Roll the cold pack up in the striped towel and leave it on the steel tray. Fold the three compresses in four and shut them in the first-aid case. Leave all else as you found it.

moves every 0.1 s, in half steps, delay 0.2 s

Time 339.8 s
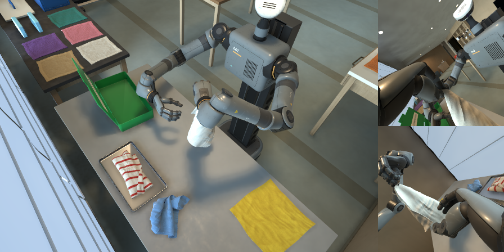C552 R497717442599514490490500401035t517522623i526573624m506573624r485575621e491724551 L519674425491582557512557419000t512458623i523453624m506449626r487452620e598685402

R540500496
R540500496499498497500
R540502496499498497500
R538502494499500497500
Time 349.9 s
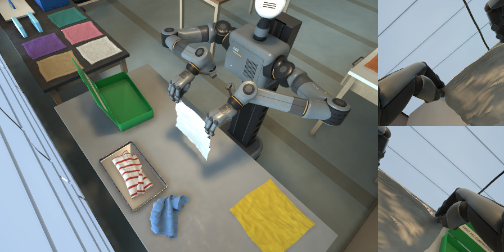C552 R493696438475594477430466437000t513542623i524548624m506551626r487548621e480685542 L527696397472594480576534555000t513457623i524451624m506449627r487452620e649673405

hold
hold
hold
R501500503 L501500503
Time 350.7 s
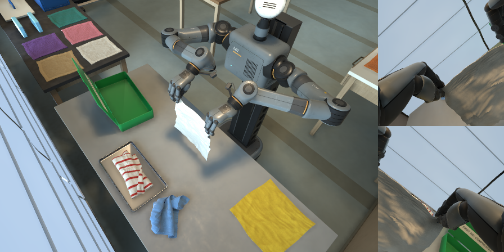C552 R493697439475594477430466437000t513542623i524548624m506551626r487548621e480685543 L527697397473594480576534555000t513457623i524451624m506449627r487452620e648673405

R494508522501500498500e497498521 L494506522
R492512525e496496530 L493508524501500498500
R491514527501500498500e497502533 L491510527
R488516528 L488512528501500498500
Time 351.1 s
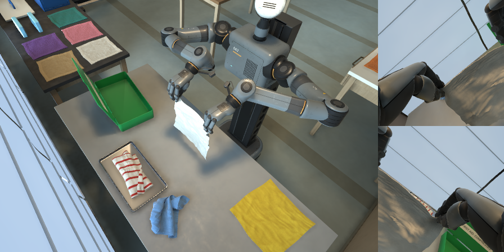C552 R492698443475594478430467437000t513542623i524548624m506551626r487548621e479685549 L525698401473594480577533555000t513457623i524451624m506449627r487452620e645675403

R488518528503502499500 L487514530
R488520525 L487516527501500498500
R487522522501500498500 L488516521503500499500
R488522516502500497500 L486518515503500499500
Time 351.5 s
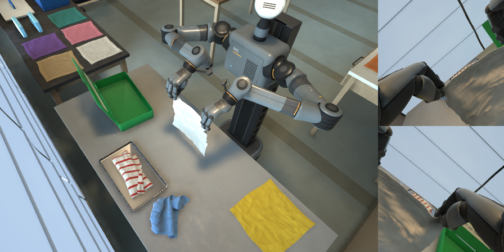C552 R489702449476595479429468437000t513542623i524548624m506551626r487548621e479687556 L523701408474595481577532555000t513457623i524451624m506449627r487452620e639679401

R488522509 L487520511502500497500
R486524504503500499500 L487522502
R485526498503500499500 L486524496501500498500
R486526492504500498500 L486526492502500497500
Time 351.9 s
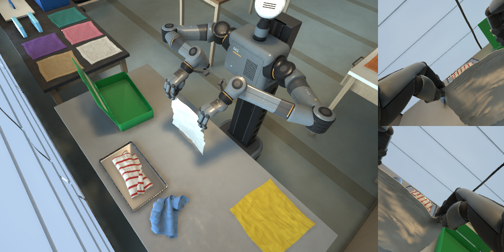C552 R486708452478595480429470437000t513542623i524548624m506551626r487548621e479689560 L519705411476596483578530555000t513457623i524451624m506449627r487452620e635682400

R485526486 L487526487
R482528483501500498500 L484528484503500499500
R482528483502500497500 L483530481503500499500
R482528480 L482528480502500497500
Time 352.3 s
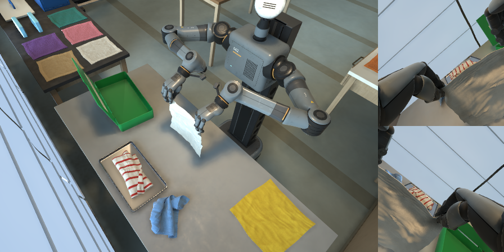C552 R483713450479596481428472436000t513542623i524548624m506551626r487548621e479692559 L517711409478596484578528556000t513457623i524451624m506449627r487452620e632685400

R480530479501500498500 L480528479
R478530478501500498500 L478530478501500498500e487512499
R475530479504500498500 L476530477504498498500e482510499
R475530479 L476530477
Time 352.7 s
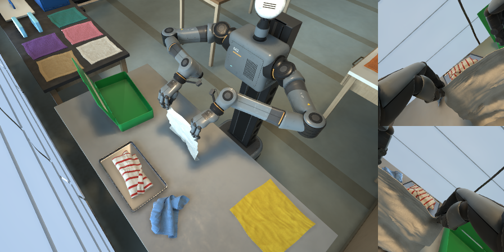C552 R479719445481597483428474436000t514542623i524548624m506552627r487548621e480694556 L512717404479597485579525556000t513457623i524451624m506449627r487452620e629689399

R475532479501500498500 L475530479501500498500
R473530479501500498500e502506489 L473530479501500498500
R472530481501500498500e502504485 L473530479501500498500
R472530481501500498500e502506485 L473530479501500498500
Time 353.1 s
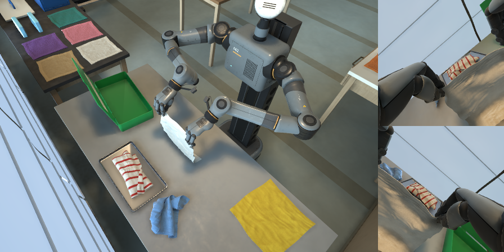C552 R474726441483597485427477435000t513542623i524548624m506552627r487548621e480696553 L507724399481597487579523557000t513457623i524451624m506449627r487452620e624692399

R473532479502500497500 L471530478502500497500
R473530479 L471530478
R472528481 L473528479
R472530481 L474530480
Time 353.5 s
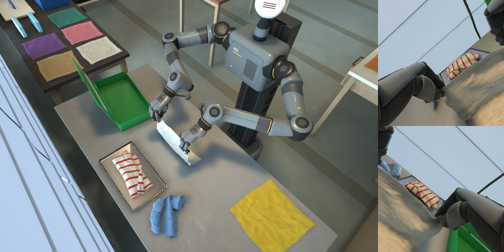C552 R468733436485598486427479435000t513542623i524548624m506552627r487548621e481698549 L501731395484598488580520557000t513457623i524451624m506449627r487452620e618695400

R473530479 L474530480
R474530480 L474528480
R474528480 L474528480
R476526481 L476526481
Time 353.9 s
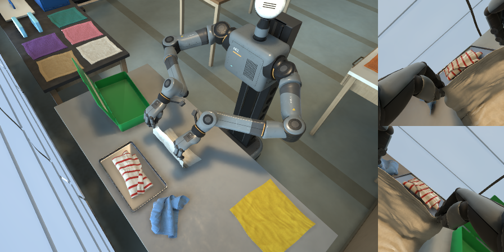C552 R462740432485598486427479435000t513542623i524548624m506552627r487548621e482701546 L495738390484598488580520557000t513457623i524451624m506449627r487452620e613699401

R480522483 L480524483
R483520485 L483518485
R485516489 L487516487
R489512491 L487512490
